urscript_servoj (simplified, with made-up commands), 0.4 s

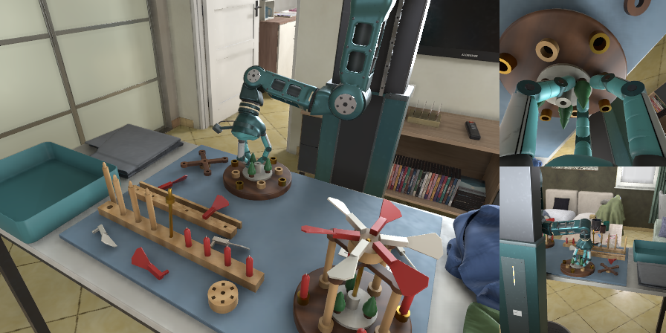R joints 88 -5 105 35 -99 102, 138 -252 62, -9 9 -99, -99 5 10, 24, tips 0 -21 151, 18 10 151, -18 10 151. Torso joints 777. Base. Camera 892 179 566, -74 -43 -52, -51 86 1
servoj([1.5370, -0.0874, 1.8287, 0.6146, -1.7291, 1.7884])
rq_move(213)
set_thumb([0.000, -0.021, 0.151])
set_index([0.018, 0.010, 0.151])
set_middle([-0.018, 0.010, 0.151])
set_torso([0.777])
set_base([0.000, 0.000, 0.0000])

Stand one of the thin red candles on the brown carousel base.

servoj([1.5284, -0.0738, 1.9545, 0.6321, -1.8412, 1.8712])
rq_move(203)
set_thumb([0.000, -0.023, 0.152])
set_index([0.020, 0.012, 0.153])
set_middle([-0.020, 0.011, 0.152])
set_base([0.000, 0.000, 0.0003])
